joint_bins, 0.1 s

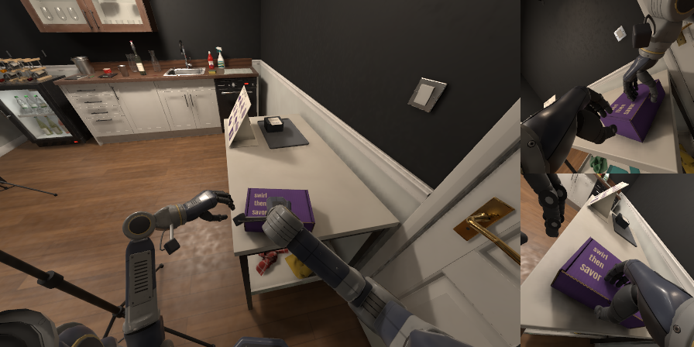R joints 12 35 -61 109 -5 -96 51, 480 -18 81, 17 0 -98, 98 0 17, 54, tips 15 13 124, 21 82 125, 4 82 125, -12 82 122, -27 84 109. L joints 35 11 -15 111 70 -81 -46, 466 130 128, 33 -54 -78, -58 53 -61, 23, tips 15 -28 125, 21 -65 125, 4 -65 125, -12 -66 121, -28 -68 109. Torso joints 542. Base. Head 3 40. Camera 118 5 593, 76 4 -65, 5 -100 0

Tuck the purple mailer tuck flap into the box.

128 128 128 128 128 128 128 142 128 128 128 128 128 128 127 128 129 128 128 128 128 128 128 128 129 128 129 126 127 129 61 128 128 128 128 128 128 128 128 128 128 128 128 128 128 128 128 128 128 128 128 128
